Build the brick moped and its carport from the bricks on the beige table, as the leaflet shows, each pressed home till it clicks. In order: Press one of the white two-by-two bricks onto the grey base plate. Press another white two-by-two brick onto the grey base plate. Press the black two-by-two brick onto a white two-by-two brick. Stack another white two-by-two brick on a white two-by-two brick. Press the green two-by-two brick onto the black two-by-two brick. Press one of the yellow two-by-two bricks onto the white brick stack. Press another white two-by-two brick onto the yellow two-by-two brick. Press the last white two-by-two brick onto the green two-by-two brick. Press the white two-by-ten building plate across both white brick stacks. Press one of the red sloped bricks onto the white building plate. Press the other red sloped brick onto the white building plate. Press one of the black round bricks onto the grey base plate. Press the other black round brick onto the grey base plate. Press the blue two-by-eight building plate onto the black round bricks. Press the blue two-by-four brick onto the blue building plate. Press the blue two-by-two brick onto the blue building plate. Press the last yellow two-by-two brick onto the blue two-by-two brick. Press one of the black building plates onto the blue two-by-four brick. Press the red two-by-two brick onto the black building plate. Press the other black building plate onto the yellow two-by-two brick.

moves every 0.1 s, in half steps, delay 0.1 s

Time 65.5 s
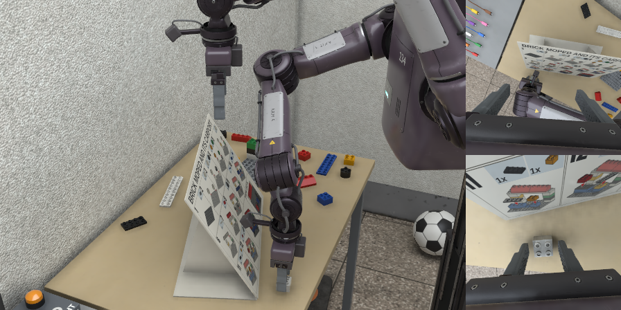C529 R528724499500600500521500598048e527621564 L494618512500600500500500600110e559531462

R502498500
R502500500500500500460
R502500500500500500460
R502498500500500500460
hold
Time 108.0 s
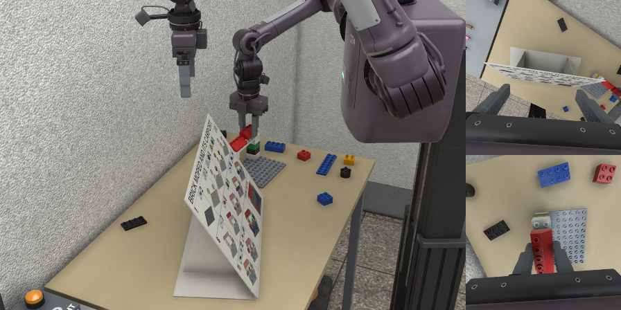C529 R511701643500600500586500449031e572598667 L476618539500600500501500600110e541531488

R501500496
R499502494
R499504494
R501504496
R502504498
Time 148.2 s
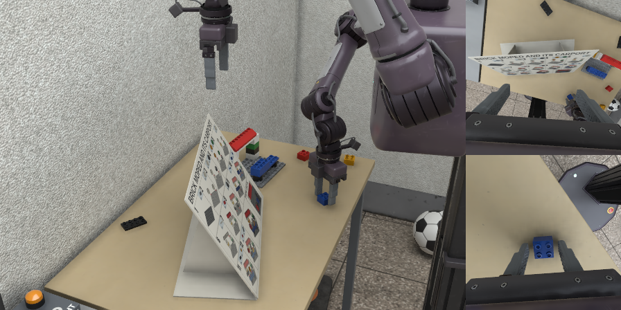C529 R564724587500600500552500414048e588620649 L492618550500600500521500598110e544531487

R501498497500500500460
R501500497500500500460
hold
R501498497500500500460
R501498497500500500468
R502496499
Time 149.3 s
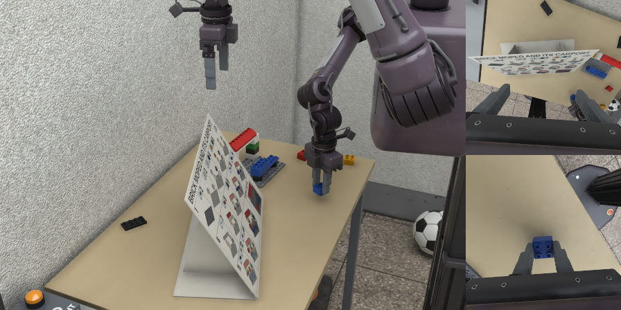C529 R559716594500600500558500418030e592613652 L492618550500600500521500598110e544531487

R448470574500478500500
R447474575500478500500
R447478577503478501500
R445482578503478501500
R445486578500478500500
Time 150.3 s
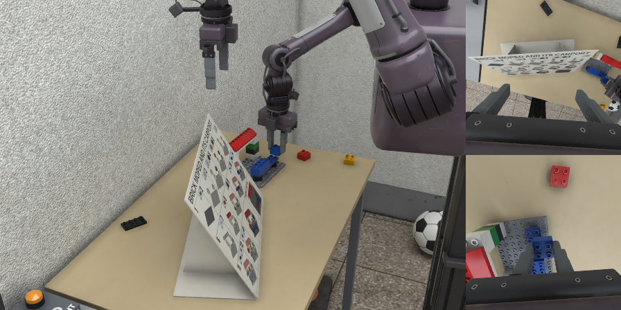C529 R530710635500600500585500448030e592605654 L491618550500600500521500598110e544530486

R495518510500496500500
R501512502
hold
hold
hold
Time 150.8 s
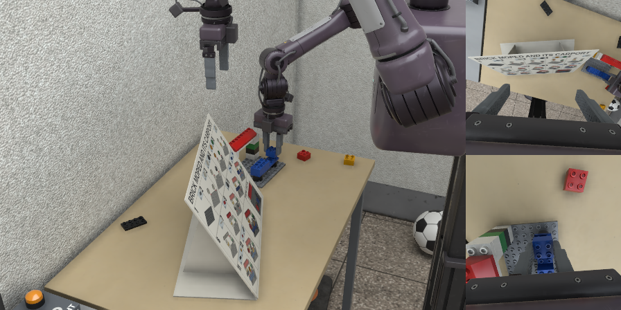C529 R529713637500600500586500450030e591606653 L492618550500600500521500598110e544530486

hold
hold
R503498497
R502498495
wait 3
R501502497
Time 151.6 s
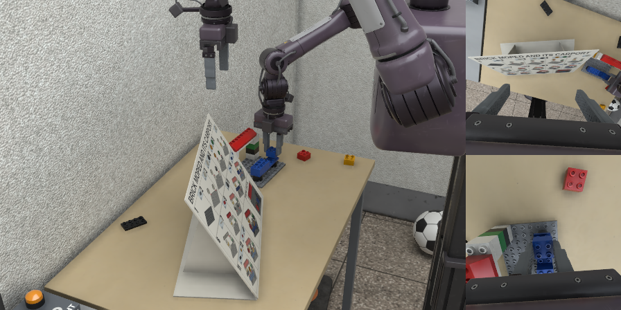C529 R529713636500600500586500450030e591606653 L492618550500600500521500598110e544530486

R501506497
R501506497
R501504497
R501502497
R501502497
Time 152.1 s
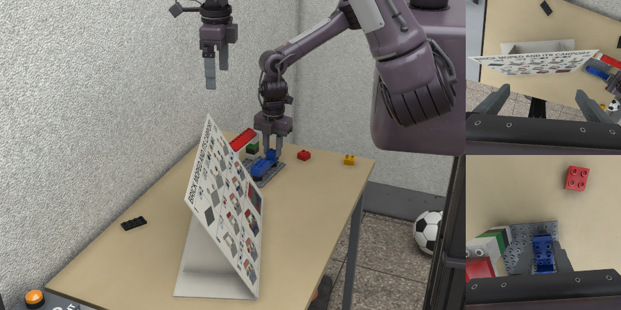C529 R529715636500600500586500450030e590607653 L492618550500600500521500598110e544530486

hold
R501502497
R501504497
R501508497
R501514497
R501516497
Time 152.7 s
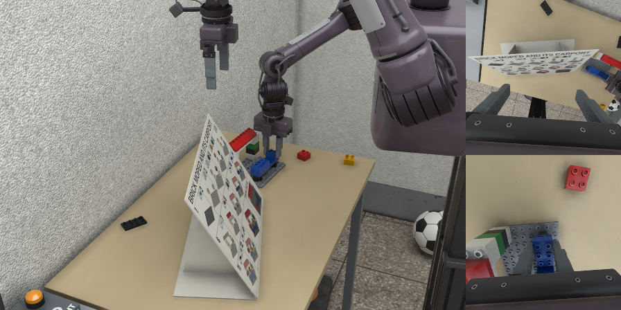C529 R529716636500600500586500449031e590608653 L492618550500600500521500598110e544530487

R501514497
hold
hold
R503506497
R503500497500500500518
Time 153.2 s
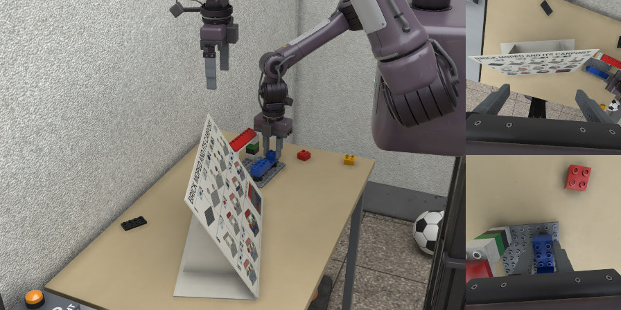C529 R529716636500600500586500449030e589608653 L492618550500600500521500598110e544530487

hold
hold
R503498497
R503492497
R501478497
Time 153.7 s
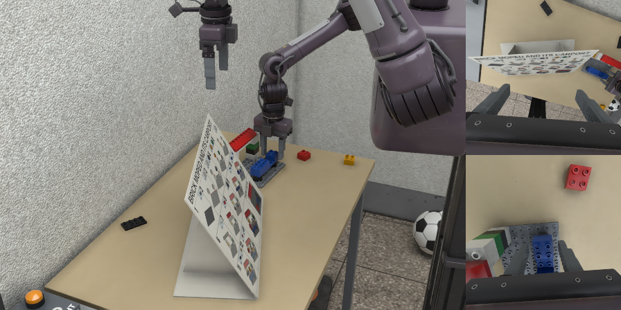C529 R529716636500600500586500449048e590608653 L492618550500600500521500598110e544530486

R506464498
R526460501500498500500
R550466503500494500500
R579476505500490500500
R598486507500490500500
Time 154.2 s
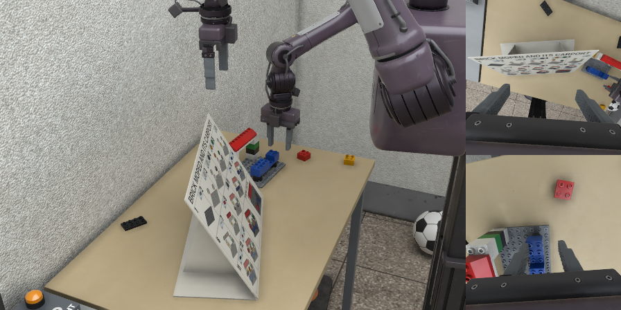C529 R539708637500600500588500453048e602602655 L491618550500600500521500598110e544530486

R607492508500488500500
R605498508500488500500
R605504506500488500500
R605508506500488500500e579470484
R603512509500488500500
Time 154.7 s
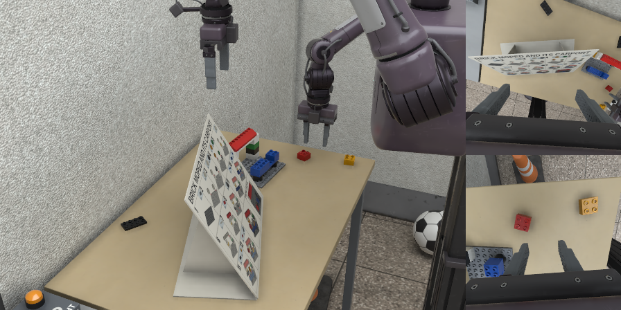C529 R568708640500600500593500463048e626593652 L492618550500600500521500598110e544531486

R601516508500488500500
R596522505500490500500
R578528503500492500500
R548530504
R522526503500498500500
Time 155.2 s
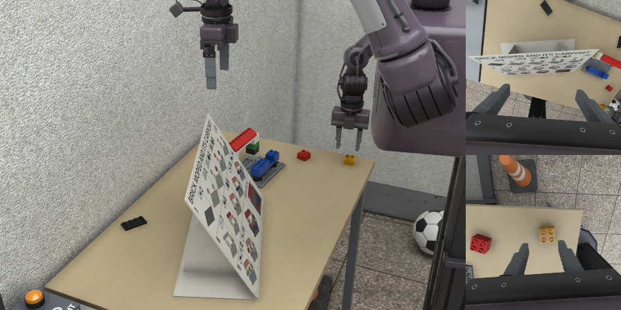C529 R590715642500600500596500471048e636586648 L492618550500600500521500598110e544531487

R508514499
hold
hold
hold
R501514496
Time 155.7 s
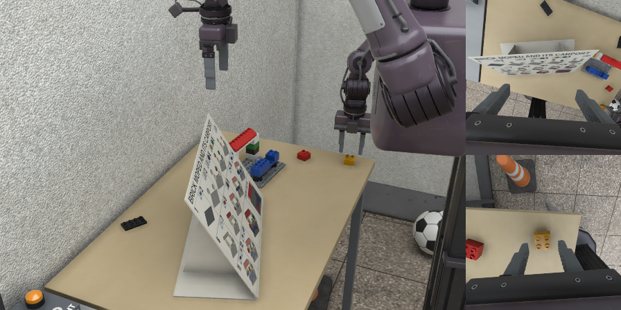C529 R591717642500600500596500472048e636586648 L492618550500600500521500598110e544531486

R499532496
R499534498
R500526500
R502512499
R503502497
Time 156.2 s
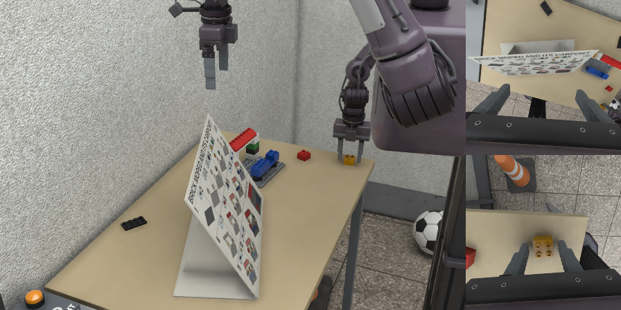C529 R591724642500600500596500472048e630590651 L491618550500600500521500598110e544531487

hold
R501498497500500500460
R499498498500500500460
R499498498500500500460
hold
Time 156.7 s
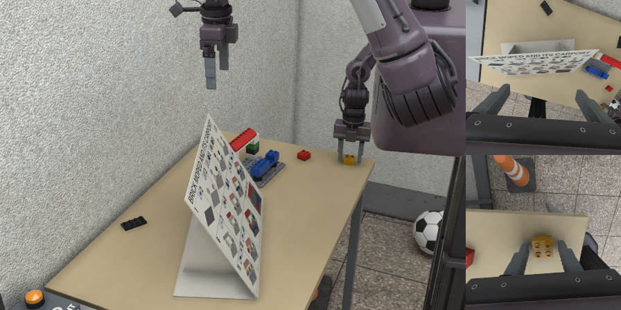C529 R591724642500600500596500472048e630590651 L492618550500600500521500598110e544531487

hold
R501498497503500501460
hold
R504498499500500500500
R502496499
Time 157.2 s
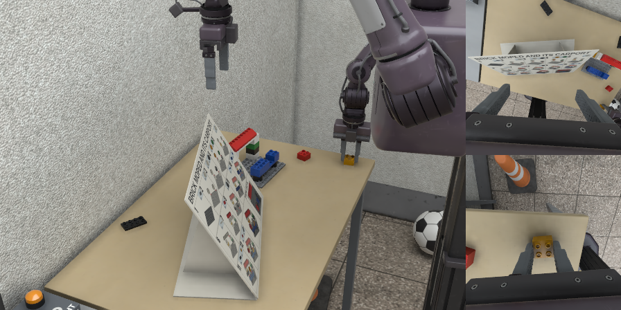C529 R591724642500600500596500472030e630590651 L492618550500600500521500598110e544531487

R493482498500502500500
R482466496
R459456494500504500500
R435454490500508500500
R415458489500510500500
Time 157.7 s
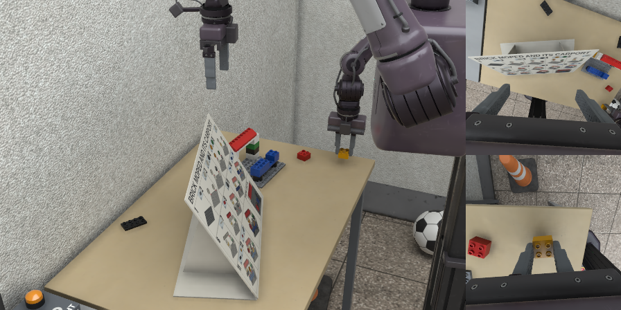C529 R582715641500600500595500468030e631589650 L492618550500600500521500598110e544531487

R407464489500510500500
R405468490500510500500
R404472488500512500500
R404474488500512500500
R404478488500510500500
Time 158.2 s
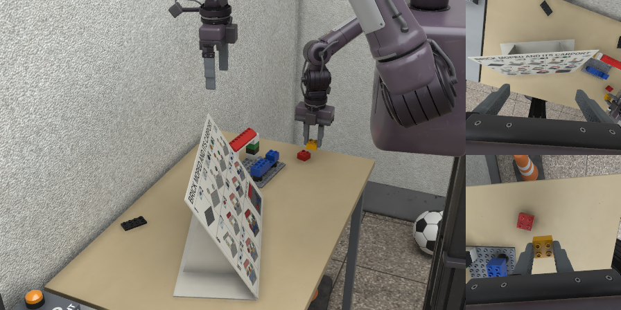C529 R555707639500600500591500458030e616597655 L491618550500600500521500598110e544531487

R403482486500510500500
R406488488502510499500e411524501
R417498490502510499500e418518496
R435506492500508500500e433516492
R464514494e459514494
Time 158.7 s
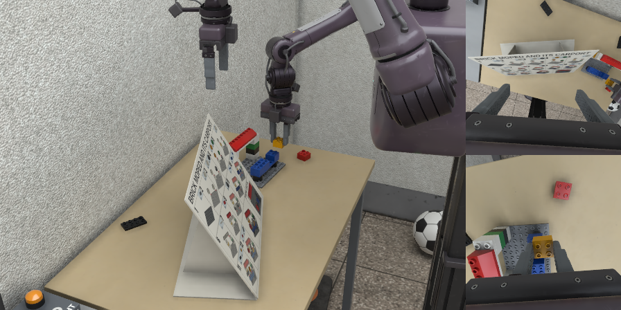C529 R531706636501600500587499450030e595604654 L491618550500600500521500598110e544530486

R486518497501502502500e477508496
R499512498
hold
hold
hold
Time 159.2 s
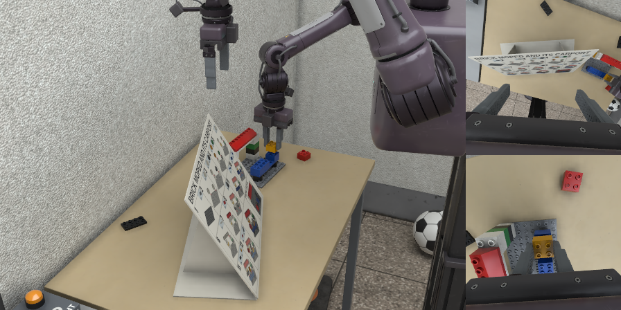C529 R529709636500600500586500449030e592604654 L492618550500600500521500598110e544530486

R501504496
R501508496
R501506497
R501502497
R503502497
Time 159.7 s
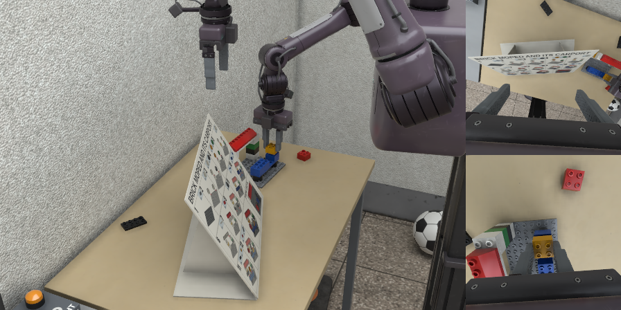C529 R529710636500600500586500449030e592605654 L492618550500600500521500598110e544530486

R503502497
hold
R504504499
R504508499
R504512499
R504518499
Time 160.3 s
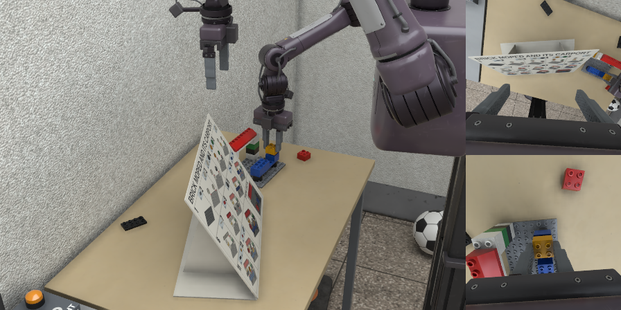C529 R529710636500600500586500449030e591605654 L492618550500600500521500598110e544530487

R504522499
R504522499
hold
R504522499
hold
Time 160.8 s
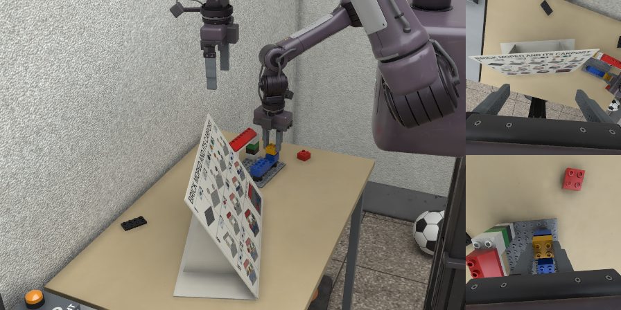C529 R529711636500600500586500449030e591605654 L492618549500600500521500598110e544531487

R504520499
R503500497
R502490495
R501482496
R501480496
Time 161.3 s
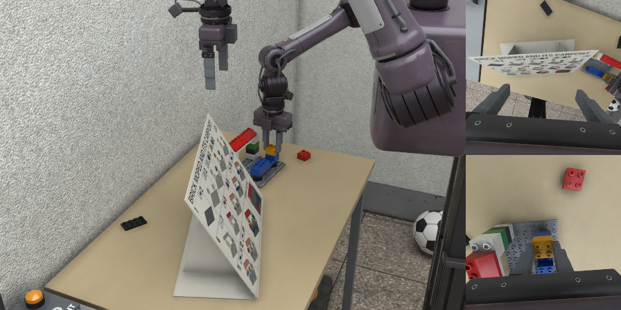C529 R529710636500600500586500449030e591605654 L491618550500600500521500598110e544531487

hold
R504494499
hold
hold
hold
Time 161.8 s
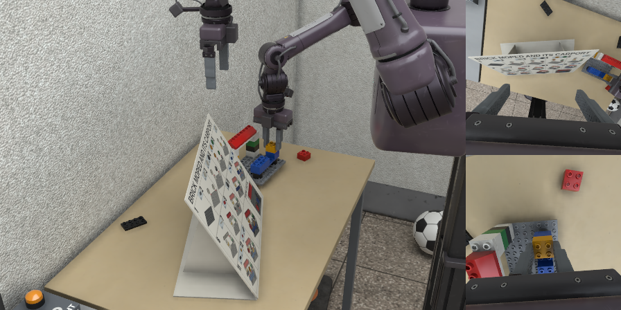C529 R529709636500600500586500449030e592605654 L492618550500600500521500598110e544530486

hold
hold
R499496496500498500500
R497496499500496500500
R497500499
R499504498
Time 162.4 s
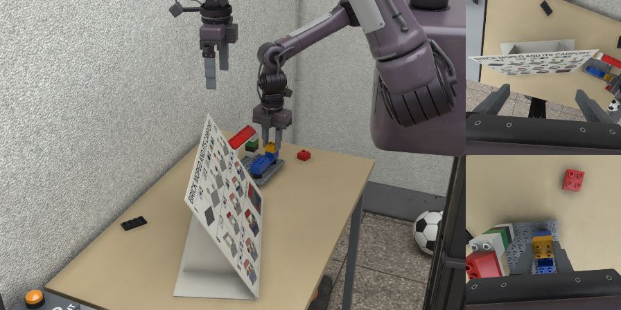C529 R528709636501600500587499451030e591605654 L492618550500600500521500598110e544530486

R501504497
R501502497
hold
R501500497
R501500497
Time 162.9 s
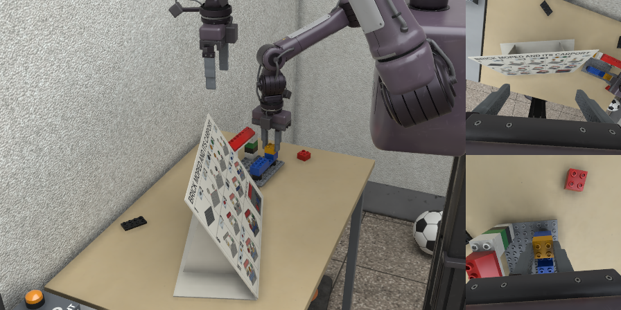C529 R528710636501600500587499451030e590606654 L492618550500600500521500598110e544530486

R501500497
hold
hold
hold
R503500497
R503506497
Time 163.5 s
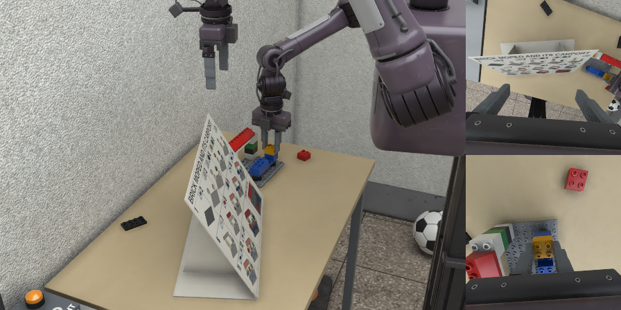C529 R528711636501600500587499451030e590606653 L492618550500600500521500598110e544530486

R501510497
R502512499
hold
hold
hold
